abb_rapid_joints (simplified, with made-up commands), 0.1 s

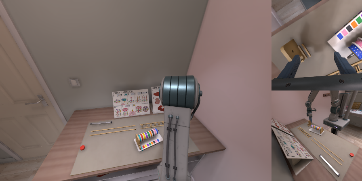R joints 4 20 -31 125 16 39 -21, 391 -207 125, -1 0 -100, 43 90 -1, 78. Torso joints 542. Base. Camera 12 133 739, 85 -16 -50, -18 -98 0
MoveAbsJ [4.4,19.8,-31.3,125.5,15.7,38.6,-21.0], v10, fine, tool0;
g_MoveTo 77.9;
Set_torso [542.4];
Set_base [0.0,0.0,0.0];

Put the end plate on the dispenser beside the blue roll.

MoveAbsJ [3.1,20.9,-36.1,125.2,18.9,39.3,-5.6], v200, fine, tool0;
Set_base [0.1,0.0,0.0];
